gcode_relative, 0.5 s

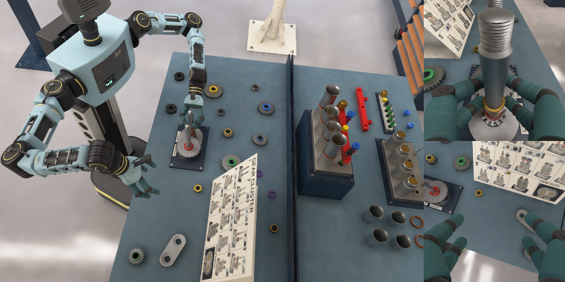R 527 -327 1164, 37 33 -87, 66 -75 -1, 79, tips 19 -48 131, 19 48 131, -19 48 131, -19 -48 131. L 451 43 979, 33 -81 -49, -93 -38 0, 10, tips 19 15 129, 19 -11 128, -19 -21 131, -19 21 131. Base. Camera 908 -653 2113, -25 49 -83, 87 49 3

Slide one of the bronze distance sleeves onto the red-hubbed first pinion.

T1 G91 G1 X0.0 Y0.0 Z0.0 A0.0 B0.0 C0.0 S79.9
T2 G91 G1 X0.3 Y-0.1 Z-18.8 A0.0 B0.0 C0.0 S30.1
T2 M100 (thumb) 0.0 13.2 2.6
T2 M100 (index) 0.0 -14.5 2.5
T2 M100 (middle) 0.0 -15.0 3.0
T2 M100 (ring) 0.0 15.2 3.3
